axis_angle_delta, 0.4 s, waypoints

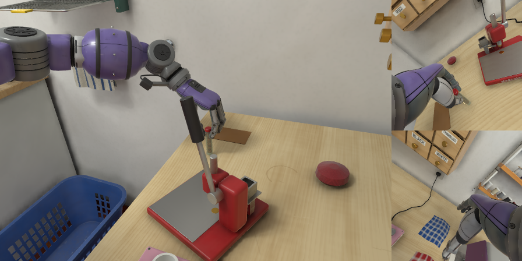R 494 60 343, 0 0 -100, 100 0 0, 96, tips 15 -12 123, 21 106 124, 4 106 125, -13 107 122. L 385 697 71, 12 0 -99, -99 -1 -12, 10, tips 15 -34 124, 21 -60 125, 4 -59 126, -12 -54 122. Camera 640 95 472, -37 77 -52, 91 40 -6

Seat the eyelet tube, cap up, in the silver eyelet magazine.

right position: 0.0 0.0 0.0
left position: 2.5 -3.3 6.0; rotation: 0.00 -0.02 -1.00 7.0; gripper: 0.0; thumb: 0.1 -0.8 -0.3; index: -0.1 0.6 -0.2; middle: 0.0 0.4 -0.1; ring: 0.0 0.0 0.0
